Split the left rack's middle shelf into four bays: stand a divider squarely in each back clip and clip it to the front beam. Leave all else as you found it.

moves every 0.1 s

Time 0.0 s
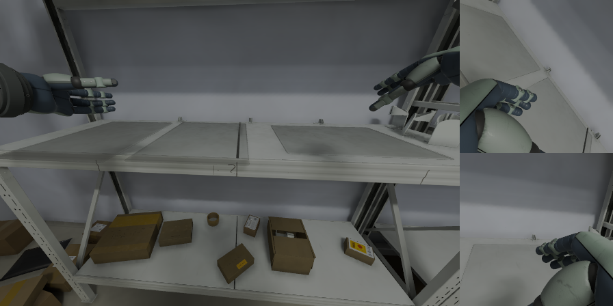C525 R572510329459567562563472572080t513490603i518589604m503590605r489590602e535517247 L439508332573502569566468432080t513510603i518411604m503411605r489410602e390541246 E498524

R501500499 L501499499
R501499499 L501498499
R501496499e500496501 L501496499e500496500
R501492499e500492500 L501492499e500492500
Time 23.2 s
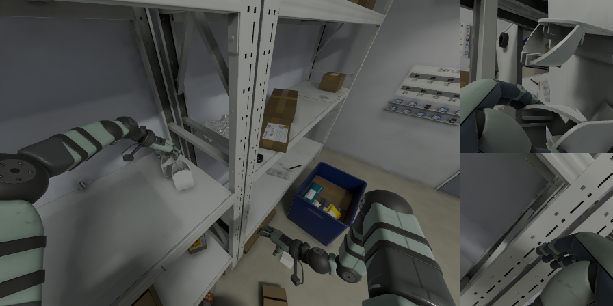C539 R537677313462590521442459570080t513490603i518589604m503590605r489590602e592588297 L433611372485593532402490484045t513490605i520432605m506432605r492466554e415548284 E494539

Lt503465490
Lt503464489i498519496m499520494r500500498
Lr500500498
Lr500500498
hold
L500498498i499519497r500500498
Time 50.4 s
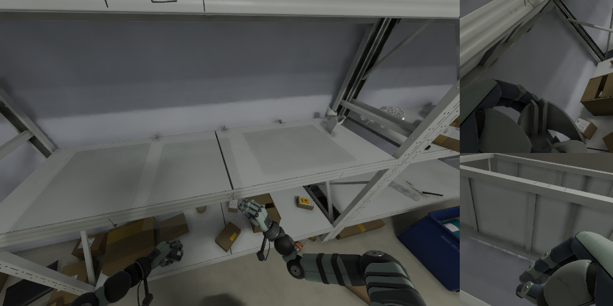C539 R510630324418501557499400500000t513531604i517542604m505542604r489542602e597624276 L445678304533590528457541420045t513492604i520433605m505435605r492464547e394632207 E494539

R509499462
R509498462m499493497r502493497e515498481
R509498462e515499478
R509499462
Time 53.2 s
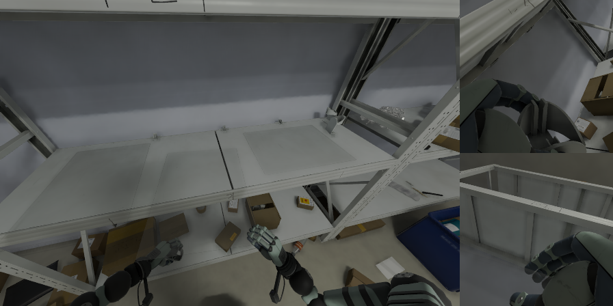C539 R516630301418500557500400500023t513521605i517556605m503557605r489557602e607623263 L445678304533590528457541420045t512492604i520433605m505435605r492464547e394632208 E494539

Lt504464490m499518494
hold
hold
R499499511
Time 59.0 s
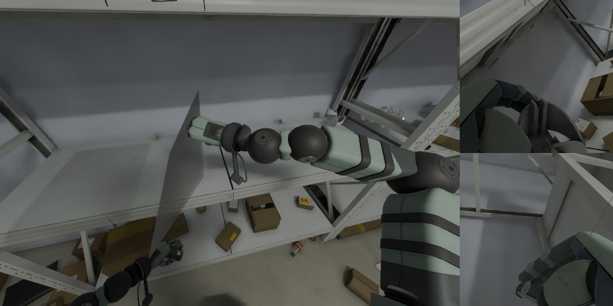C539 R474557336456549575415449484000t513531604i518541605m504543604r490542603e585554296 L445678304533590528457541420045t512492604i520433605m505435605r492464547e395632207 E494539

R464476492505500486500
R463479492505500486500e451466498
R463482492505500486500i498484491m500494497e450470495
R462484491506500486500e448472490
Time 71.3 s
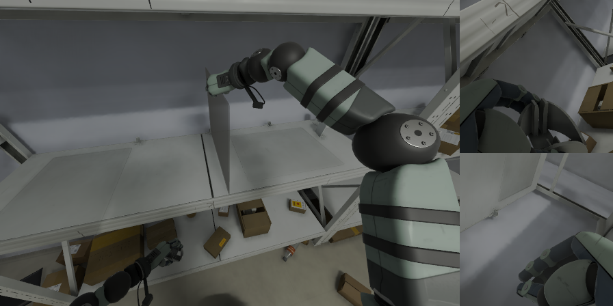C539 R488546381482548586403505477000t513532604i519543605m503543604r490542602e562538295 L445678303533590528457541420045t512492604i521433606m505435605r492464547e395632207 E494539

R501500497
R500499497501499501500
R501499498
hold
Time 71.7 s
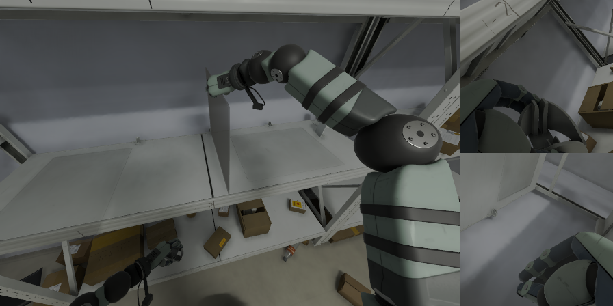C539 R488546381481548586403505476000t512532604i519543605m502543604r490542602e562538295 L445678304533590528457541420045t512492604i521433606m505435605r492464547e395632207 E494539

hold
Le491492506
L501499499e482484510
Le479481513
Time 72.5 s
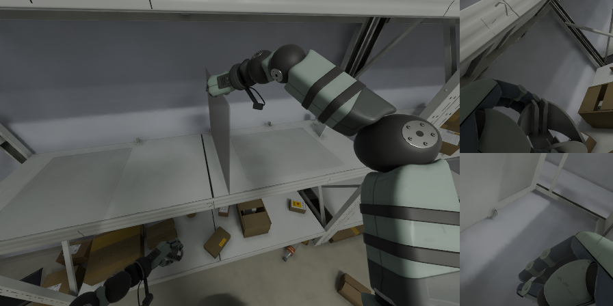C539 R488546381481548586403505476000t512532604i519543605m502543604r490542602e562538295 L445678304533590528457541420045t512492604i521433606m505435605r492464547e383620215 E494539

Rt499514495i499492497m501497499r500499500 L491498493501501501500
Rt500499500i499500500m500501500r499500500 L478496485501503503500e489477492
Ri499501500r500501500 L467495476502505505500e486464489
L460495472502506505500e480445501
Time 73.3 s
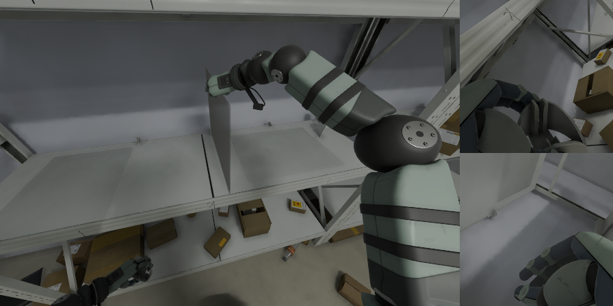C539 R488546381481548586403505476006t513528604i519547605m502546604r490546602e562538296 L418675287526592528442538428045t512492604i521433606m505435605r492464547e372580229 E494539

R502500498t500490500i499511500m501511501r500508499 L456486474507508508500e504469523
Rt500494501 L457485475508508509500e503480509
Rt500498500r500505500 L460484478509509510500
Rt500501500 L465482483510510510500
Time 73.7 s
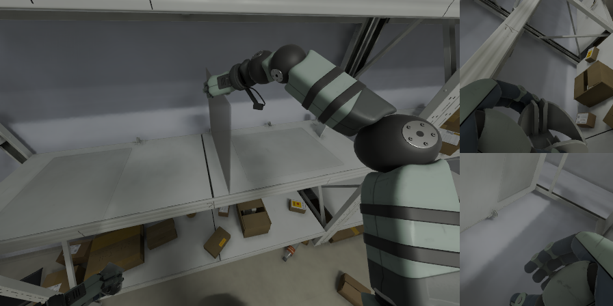C539 R488546381481548586403505476025t512520605i518557605m503557605r490554602e563538296 L399669277518592536428537441045t513492604i520433606m505435605r492464547e373570236 E494539

L476482493511510510500
L491482504513510509500
L508484515513510507500
L526487526512510505500
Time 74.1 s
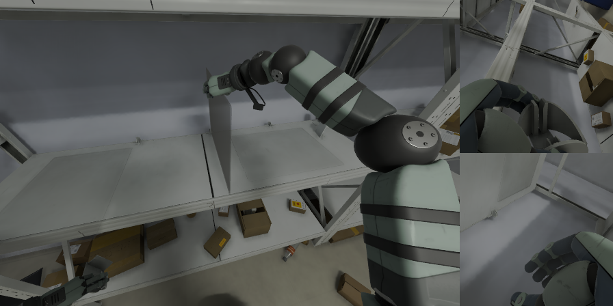C539 R488546381481548586403505476024t512521604i518558605m503557605r490558602e563538296 L394661278514586549416536460045t513492604i520433606m505435605r492464547e374566238 E494539

L537491531510509503500
L543495531508508501500
L545497529506506500500
L546500527504504499500
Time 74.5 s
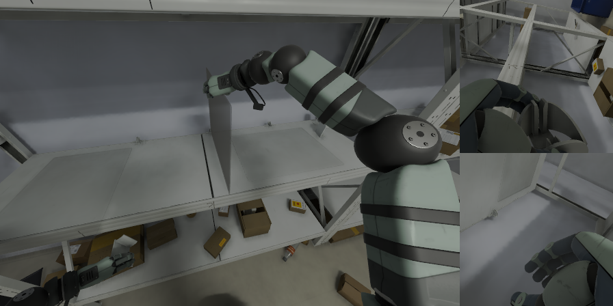C539 R488546381481548586403505476024t512521604i518558605m503557605r490558602e563538296 L411659292518580558411538475045t513492604i520433606m505435605r492464547e375566243 E494539

L547501525502503498500
L547502523502503497500t501464490
L548502523501503497500
L549502522501502496500
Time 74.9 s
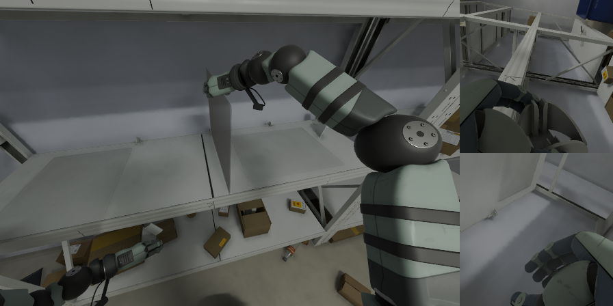C539 R488546381481548586403505476024t512521604i518558605m503557605r490558602e563538296 L432660303524577559412542480045t513492604i520433606m505435605r492464547e376573250 E494539

L550502521500502495500
L550502520500501495500
L551501518499501494500
L552500516498500493500
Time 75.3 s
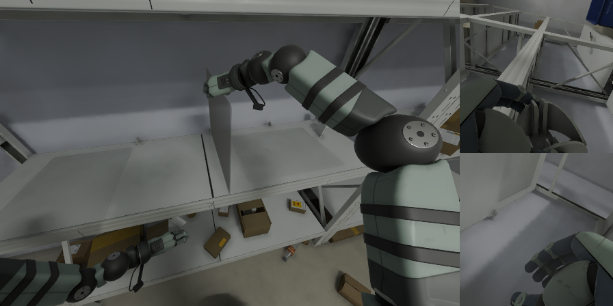C539 R488546381481548586403505476024t512521604i518558605m503557605r490558602e563538296 L453662312531576558415549481045t512492604i520433606m505435605r492464547e383582265 E494539

L551500515498499493500
L551500515498499492500
L551499514497498491500
L552497513496497490500e527522523
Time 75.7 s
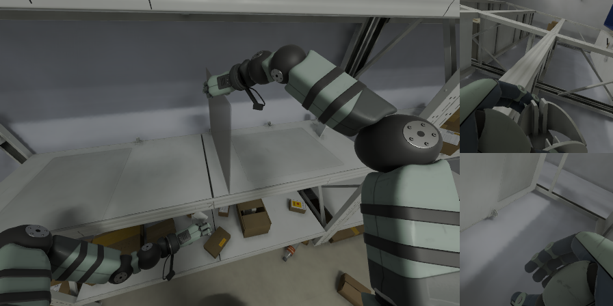C539 R487546381481548586403505476024t512521604i518558605m503557605r490558602e562538295 L476662318539574555421558477045t512492604i520433606m505435605r492464547e394591279 E494539

L551495510495496489500
L549492509494494488500
L547489507494493486500
L543487506494493485500
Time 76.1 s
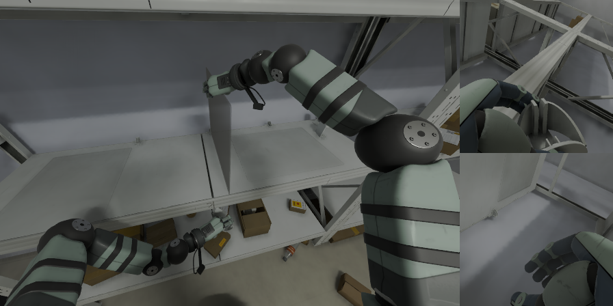C539 R487546381481548586403505476024t512521604i518558605m503557605r490558602e562538295 L497659323548571552436568466045t512492604i520433606m505435605r492464547e406600286 E494539

R502499492 L536485504493492485500
R506497479 L527483502493491486500
R509495467e527500493 L519482500493490486500
R511495460 L514481499493490486500
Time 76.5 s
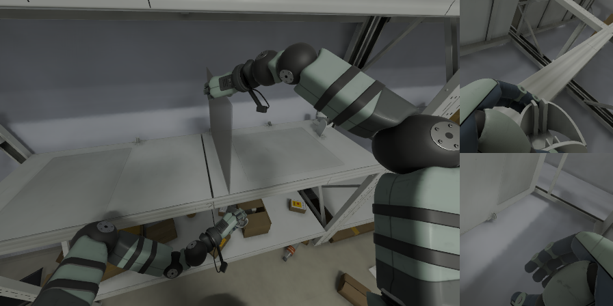C539 R490545373481547586403505476024t512521604i518558605m503557605r490558602e570537292 L510652324556565552457576451045t512492604i520433606m505435605r492464547e415608287 E494539

R511498459 L508480498494490486500
R509500459 L502480497494490486500e503518493
R508502461501500500500 L496479497494489486500e500520489
R507504464504500500500 L490479496494489486500e499517490
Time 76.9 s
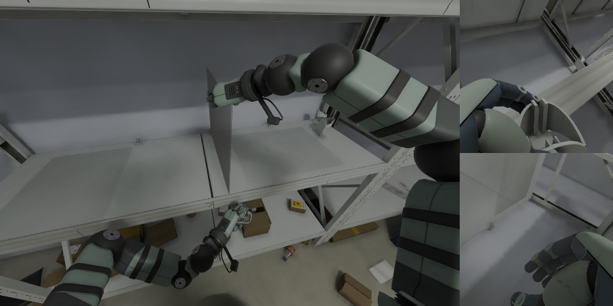C539 R494545357481546587403505476024t512521604i518558605m503557605r490558602e582537287 L512643324560559554482576438045t512492604i520433606m505435605r492464547e417616285 E494539

R506509470508499500500 L486479495494489486500e497517488
R505516477513499500500 L483480494493489486500e493522481
R504517483514499501500 L482481495494490488500e492523478
R502515486513498500500 L484485496496492490500t505464490i498518496e495521480
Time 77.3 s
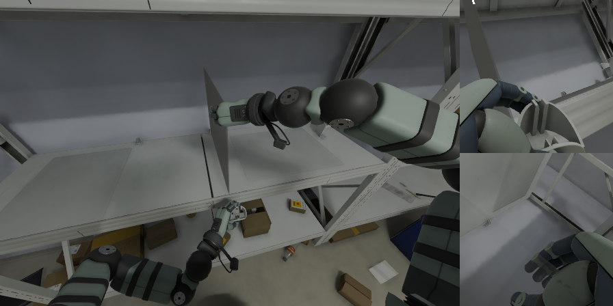C539 R496551347480531593403508477024t512521604i518558605m503557605r490558602e592542284 L505635322562552558507571429045t511491604i520433606m505435605r492464547e414624278 E494539

R501510491509499500500 L489490497497494493500e498515486
R500505496 L495495498
R500501498501500500500
R499500499
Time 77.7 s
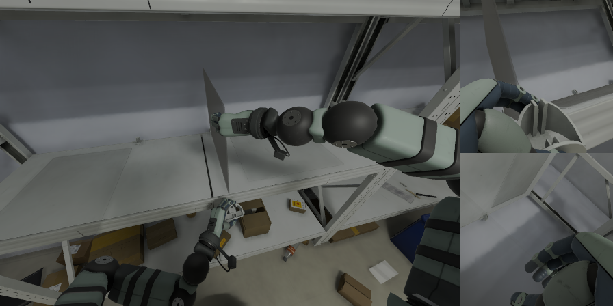C539 R497553345479523595403510477024t512521604i518558605m503557605r490558602e595545283 L502632322562550560515568428045t513492604i519433605m505435605r492464547e414628274 E494539

hold
Rt500504500i500496500m500496500r500497500 L500499498
Rt500505500i500494500m500495500r500495500
Rt500505500i500494500m500495500
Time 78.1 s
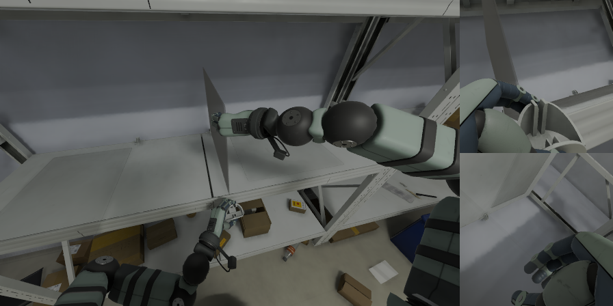C539 R497553345479523595403510476018t513524604i518555606m503554605r490555602e595545283 L502632322562550560515568428045t513492604i519433605m505435605r492464547e414628274 E494539

Rt500504500i500494500m500495500r500495500
Rt500504500i500494500m500495500r500495500
Rt500504500i500494500m500495500r500495500
Rt500504500i500493500m500495500r500495500
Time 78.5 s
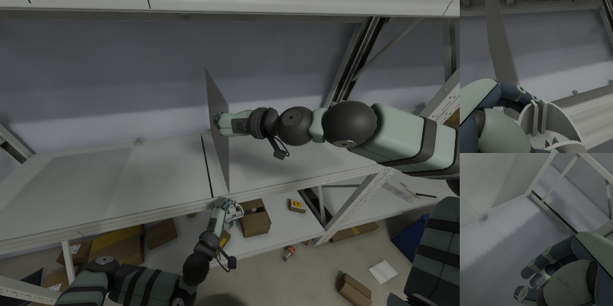C539 R497553345479523595403510476007t513528604i518548606m503549605r490549602e595545283 L502632322562550560515568428045t513492604i519433605m505435605r492464547e414628274 E494539

Rt500504500i500494500m500495500r500495500 Lt502464490i499517497
Rt500505500m500495500r500495500
Rt500506498i499494498m501498499r500494500
Rt502519492i498487495m501496497r500494500
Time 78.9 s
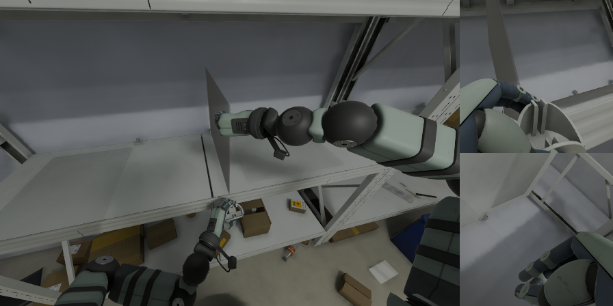C539 R497553345479523595403510476001t513531605i518545606m503544606r489543602e595545283 L502632322562550560515568428045t512492604i519433605m505435605r492464547e414628274 E494539

Rt504530484i498481490m501493495
R499495501499500500500t505532482i498479489m501492495r501494497 L499500500499501498500
R498488506498500499500t504532482i499478489m500491496r502493496 L498500503498503495500e489494498
R498479511496500498500m500492496 L496501506497504493500
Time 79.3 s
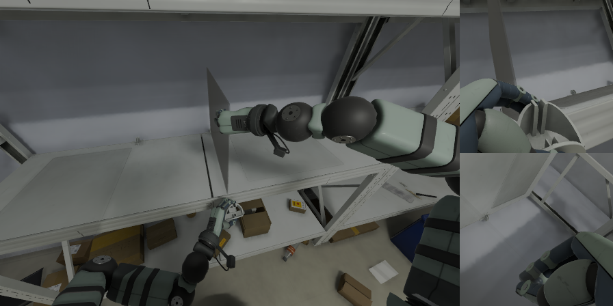C539 R496551346479525595403510476000t514533604i518544606m504543604r489540602e593544284 L502632323565549558516566427045t512491604i519433605m505435605r492464547e411627274 E494539

R497473515495500496500r501495497 L495501506496505492500
R498473517495500496500 L496500507497505493500
R498477515496500496500 L496499509
R499482511497500497500 L497499509
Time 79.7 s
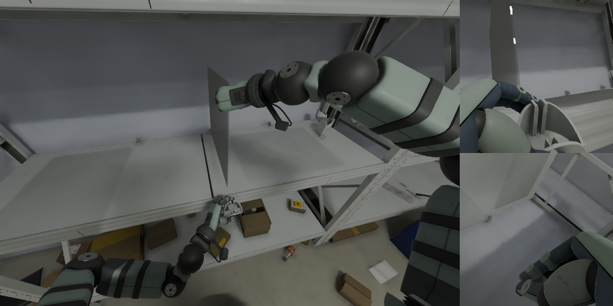C539 R496542353481533592404514475000t514533604i517544606m503542604r489540602e586537284 L501632326572545552517562423045t512491604i519433605m505435605r492464547e407622275 E494539

R500489507498501499500 L498498508
R500494503 L499498505
hold
hold
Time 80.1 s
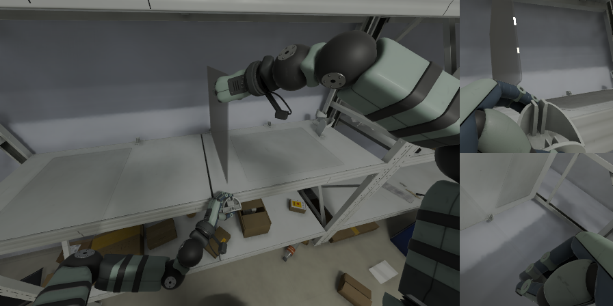C539 R496539355482535592404514475000t514533604i517544606m503542604r489539602e583535284 L500632329572545553517562423045t512491604i519433605m505435605r492464547e406620276 E494539

hold
R500499499
Rt502532482i498477488m501494497r501497499
L501499498
hold
hold
Rr501496498
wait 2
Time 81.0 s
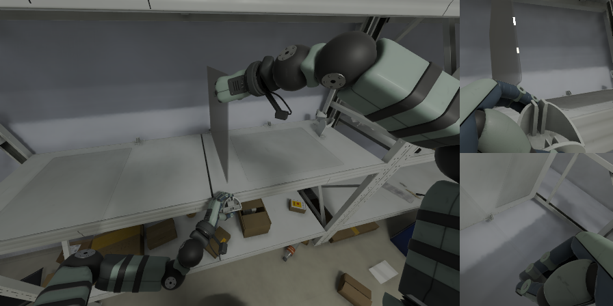C539 R496539356481535592404514475000t514533604i518544606m505542604r490540602e583535284 L501632329572545552517562423045t512491604i519433605m505435605r492464547e406620276 E494539

L499499500499500499500
L498499502
L498497502499500499500
L499496502
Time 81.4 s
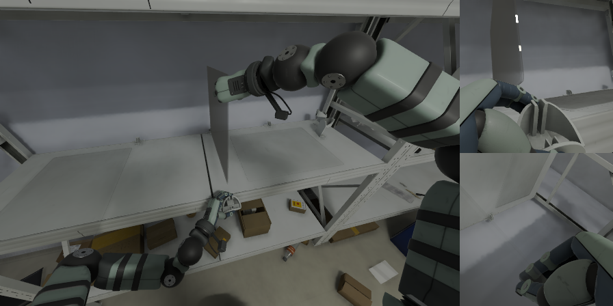C539 R496539356481535592404514475000t514533604i518544606m505542604r490540602e583535284 L500631330573545552518560422045t512492604i519433605m505435605r492464547e405619276 E494539

L499495503496500499500
L498494506491501497500
L498493508487501496500
L498492510485500496500e488475505
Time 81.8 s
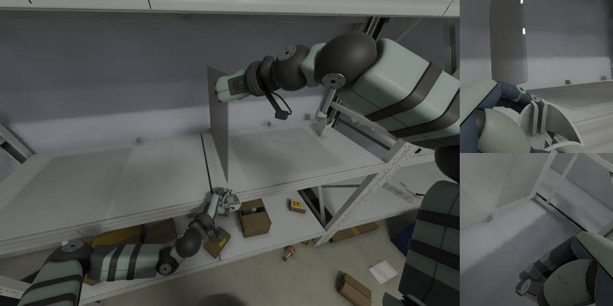C539 R496539356482535592404514475000t514533604i518544606m505542604r490540602e583535284 L500629333575549544520547414045t512492604i518433605m504435605r492464547e403613278 E494539

L497494510485500497500e488474504
L497495511485501496500e489473504
Rt501532481r501495498 L497496511486500496500
L497498510487500497500
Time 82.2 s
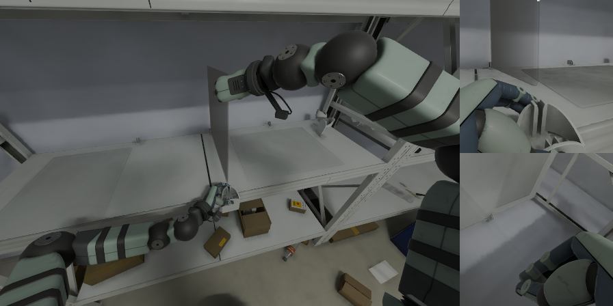C539 R496538356482535592404514475000t514533604i518544606m505542604r490539602e583535284 L498628338578553533522526406045t512492604i518433605m504435605r492464547e398602279 E494539

L497498509492500499500
L497499508
L498499508500500500500
L498499508t500464490i501517497
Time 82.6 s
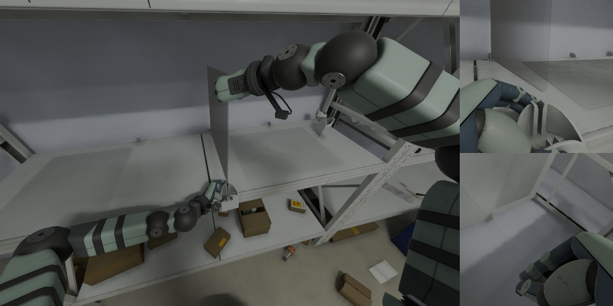C539 R496538356482535592404514475000t514533604i518544606m505542604r490539602e583535284 L497628341578555530522521405045t513492604i518433605m504436605r492464547e398598280 E494539

L497499509501501500500
L497499509501502500500
L497499508501502500500
L498499506501502500500
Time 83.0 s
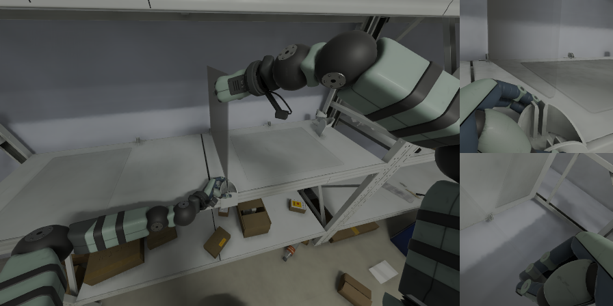C539 R496539356482535592404514475000t514533604i518544606m505542604r490539602e583535284 L497628345579554528519521404045t513493604i520434605m504437605r492464547e398597281 E494539

Rt500532482m499495498r501494497 L498499505
Li499514498m500514495
L499499500499498500500
L500499496498497500500
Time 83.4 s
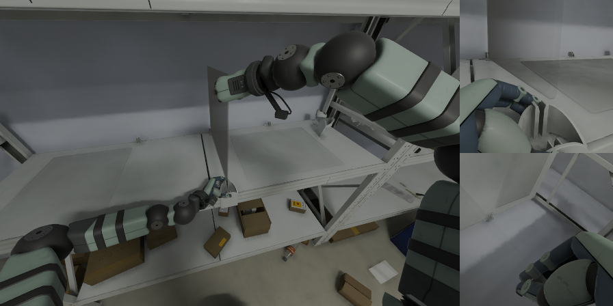C539 R496538356481535592404514475000t513533604i518544606m503542605r489539602e583535285 L496628345579555528520519404045t513494604i519434605m504437605r492464547e398597281 E494539

L501499494497497499500
R500499498500500499500 L501499493497498499500t500461490m500515494
Ri497478488m501496498r502493496
Lt502464490i499517497m500518493
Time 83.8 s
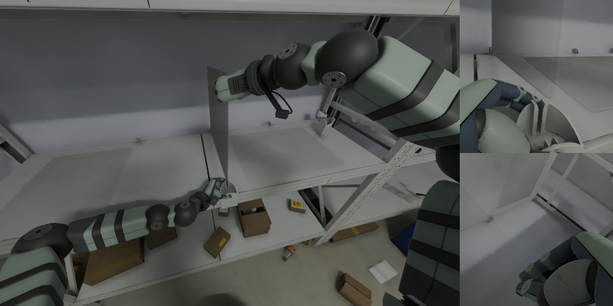C539 R496538355481536592404515475000t513532604i518544606m503542605r489539602e583534284 L497628343579555528523516404045t510491604i520432606m505435605r492464547e398596281 E494539

L499500500502502501500
L498500504504503501500
Ri497479489 L498500505504502501500
L498499504503501501500
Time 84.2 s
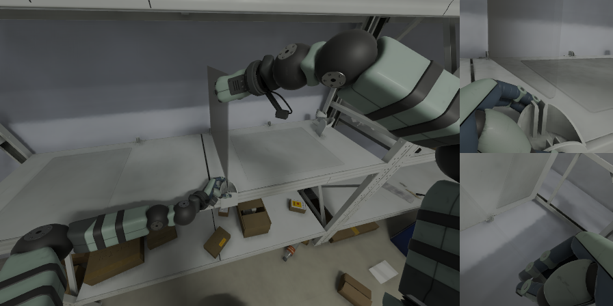C539 R496539356482536592404515475000t513532604i518544606m504542605r488538602e583534284 L497628344579554527520519404045t513493604i519434606m505437605r492464547e398596281 E494539

L499499502501500500500
L499499499500499500500
R500499499i497478489r503493496 L500499499500499500500
hold
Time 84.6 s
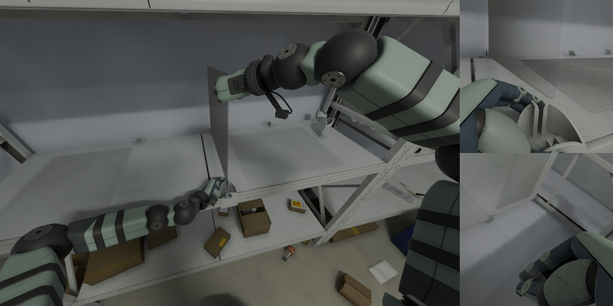C539 R496539355482536592404515475000t513532604i518544606m504542605r488538602e583534284 L497628344579554527521518404045t512493604i519434606m505437605r492464547e398596281 E494539

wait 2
Lt500471495i500511498m500512496
Lt500490500i500504500m500504499
Lt500501500i500499500m500499500
hold
L500499499i500499500m500499500
Rt499532481r503492496 L500499499500500500500t500499500i500499500m500499500
Lt500502500i500497500m500497500
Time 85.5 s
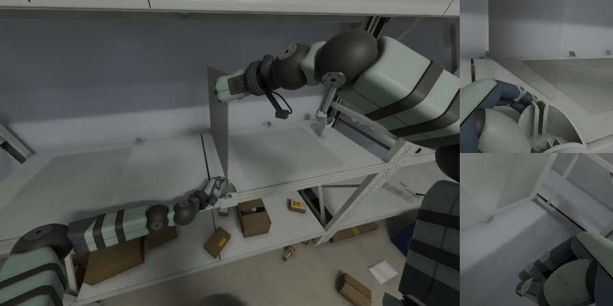C539 R496539355482536592404515475000t513532604i519544606m504542605r488538602e583534284 L497628344579554528520519404050t513496604i520432606m505435605r492464547e398596281 E494539

Lt500504500i500494500m500493500r500501502
Lt500505500i500491500m500490500r500501504
Lt500505500i500490500m500489500r500502505
Rr504491495 Li500492499m500491500r500501505
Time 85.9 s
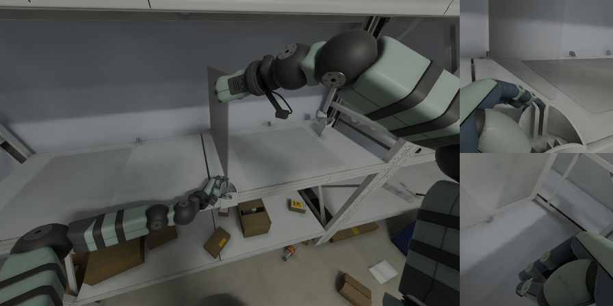C539 R496539355482536592404515475000t513532604i519544606m504542605r488538602e583534284 L497628345579554528521519404064t513501604i520423606m505425605r492466551e398596281 E494539

Li500496499r500501504
Li500499500r500500503
Rr502492495
Lt500499500
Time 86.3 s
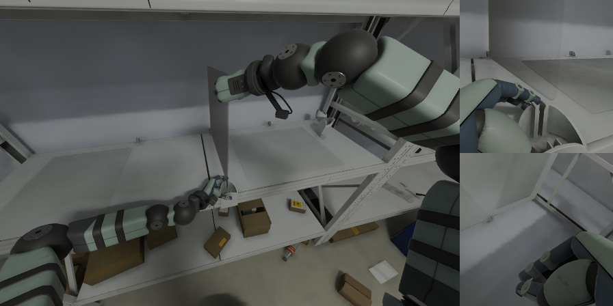C539 R496538355482536592404515475000t513532604i519544606m504542605r489538602e583534284 L497628344579554528521519404071t513503604i520419605m505420605r492466555e398596281 E494539

hold
Rm500497499r504491495
hold
hold
R502499500 L494498496e495502495
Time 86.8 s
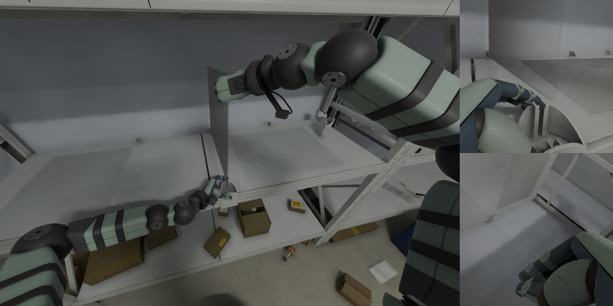C539 R496538355482536592404515475000t513532604i519544606m504542605r489538602e583534284 L497628344579554528520519404069t513502604i520419606m505420605r492466555e398596281 E494539

R504499500500499500500r502492495 L487496493
R503499500 L483492492
R501499499 L484488492
R500502497501500500500r504491495 L487482493
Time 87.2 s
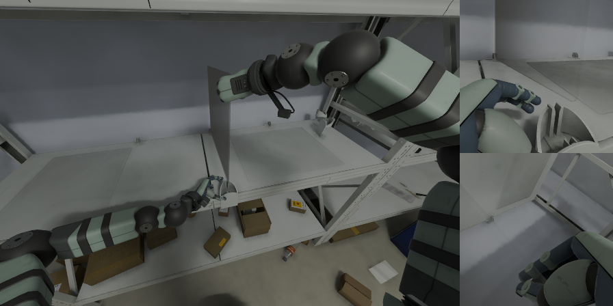C539 R497539356481536591405515474000t513532604i519544606m504542605r488538602e584535284 L490625342579554528521519404069t513502604i520419606m505420605r492466555e392594276 E494539

R501504495502500501500e505507504 L491479494
R502505494 L494481495
R502505495501500501500 L496485496
R501503496501500500500t498532481r504490494 L498491497
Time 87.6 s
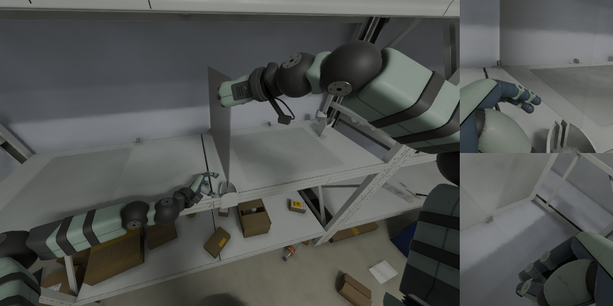C539 R497541354480534592405515474000t513532604i519543606m504542605r488538602e586537284 L487617340579554528521519404069t513502604i520419606m505420605r492466555e389589274 E494539

hold
hold
Rr502493496
L500500499
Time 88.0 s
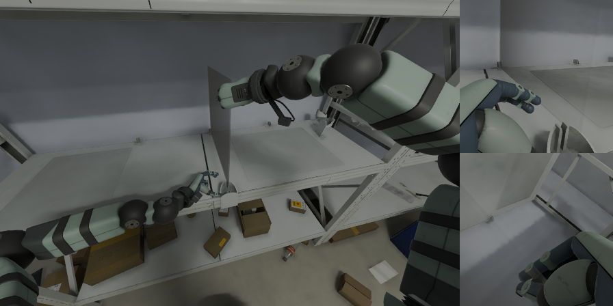C539 R497541354480533592405515474000t513532604i519544606m504542605r491538602e587538284 L487616340579554528521519404069t513502604i520419606m505420605r492466555e389588274 E494539

Rr500495496
Rr499497497
R501499499
Rr501493496
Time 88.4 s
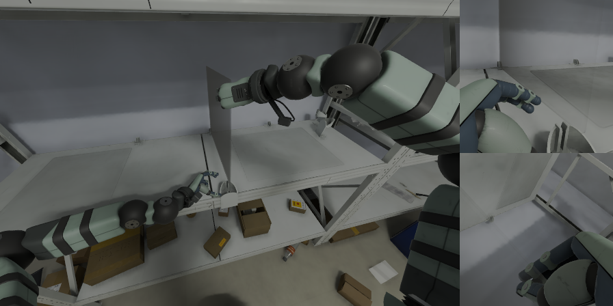C539 R497541354480533592405515474000t513532604i519544606m504542605r490540602e587538284 L487617340579554528521519404069t513502604i520419606m505420605r492466555e389588274 E494539

R501499499
hold
Rr504490495
Rr504489494
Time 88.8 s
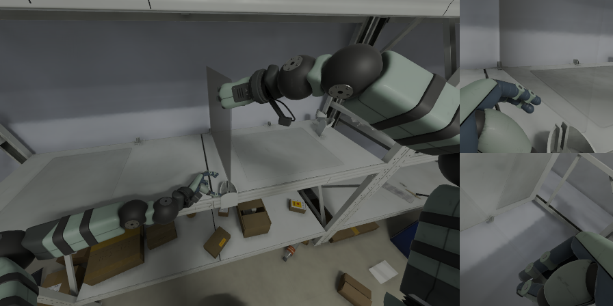C539 R498541354480533592405515474000t513532604i519544606m504542605r488539601e587538284 L487617340579554528521519404069t513502604i520419606m505420605r492466555e389588274 E494539

hold
Rr503491495
Rr500495497
hold
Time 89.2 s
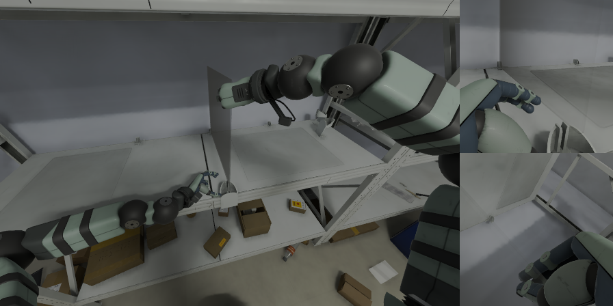C539 R498541354480533592405515474000t513532604i519544606m504542605r489538602e587538284 L487617340579554528521519404069t513502604i520419606m505420605r492466555e389588274 E494539

Rr502492496
Rr503491495
R500499499r504490494
R499500499
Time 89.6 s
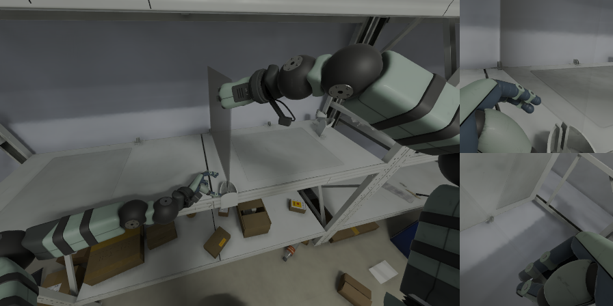C539 R498541354480533592405515474000t513532604i519544606m504542605r489538602e587538284 L487617340579554528521519404069t513502604i520419606m505420605r492466555e389588274 E494539

Rr503491495
hold
R500499500
Rr504490494
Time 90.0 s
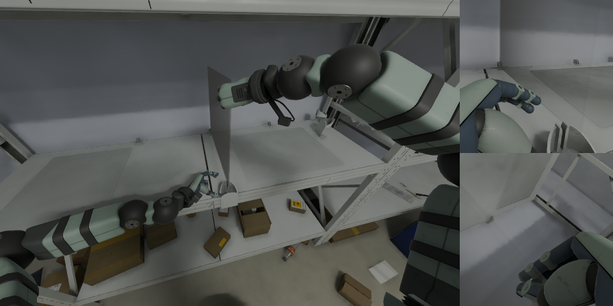C539 R497541354480533592405515474000t513532604i519543606m504542605r488538602e587538284 L487617340579554528521519404069t513502604i520419606m505420605r492466555e389588274 E494539

R501500499
R501502498501500500500
R501503497r503491495
R501503496501500500500r502492496
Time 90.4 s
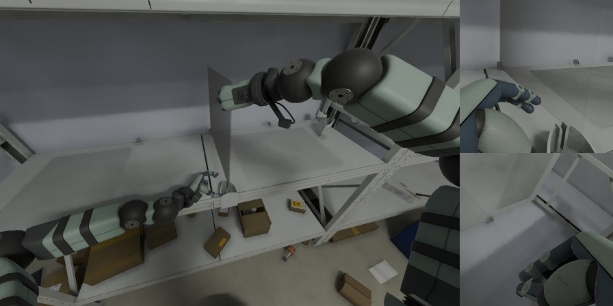C539 R498542353480532593405515474000t513532604i519544606m504542605r489538602e587538284 L487617340579554528521519404069t513502604i520419606m505420605r492466555e389588274 E494539

R501503497
R500503497501500500500r504490494
R500503497
R500502497501500501500
